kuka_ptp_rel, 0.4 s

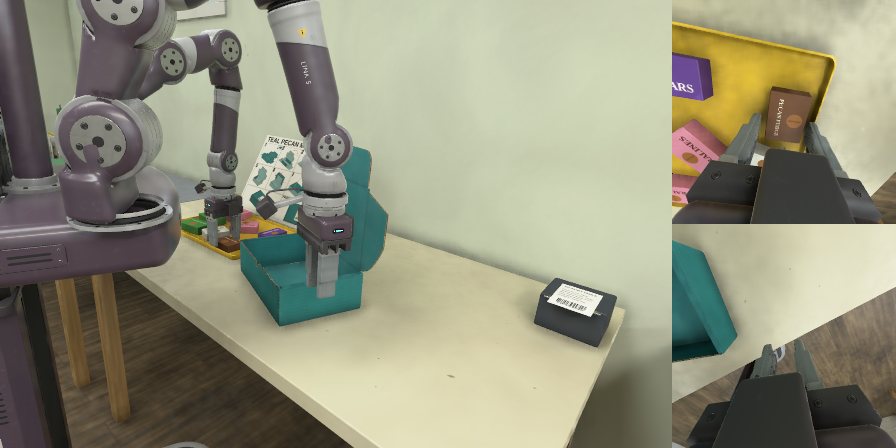R joints 17 13 31 119 0 17 -17, 330 -272 151, 0 0 -100, 0 -100 0, 30. L joints 24 47 17 124 2 -7 -95, 308 302 28, 0 0 -100, -93 -37 0, 64. Torso joints 733. Base. Camera 64 -799 451, 46 83 -32, 88 -46 5

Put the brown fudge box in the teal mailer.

R: PTP_REL {A1 -0.04, A2 0.00, A3 -0.02, A4 -0.02, A5 -0.04, A6 0.05, A7 0.08}
L: PTP_REL {A1 0.13, A2 0.26, A3 -0.05, A4 -0.28, A5 -0.03, A6 0.32, A7 -0.11}
L: GRIP(23.8)
